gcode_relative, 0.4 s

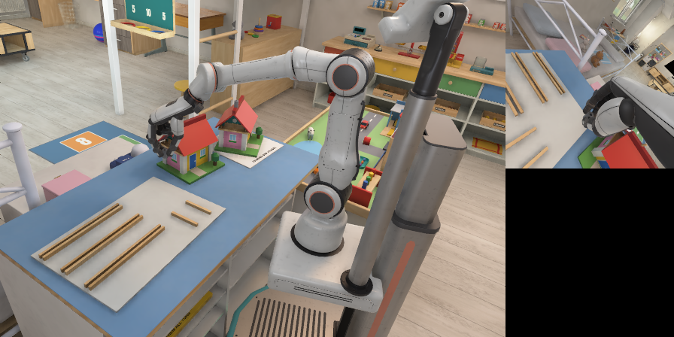R 590 -68 191, 0 1 -100, 99 13 0, 5, tips 22 60 176, 31 87 178, 6 85 176, -14 57 94, -30 56 84. Base. Camera 146 918 819, 13 -83 -53, -97 -21 9

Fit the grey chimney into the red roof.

G91 G1 X15.6 Y-89.6 Z33.2 A-0.1 B0.0 C-16.1 S0.0
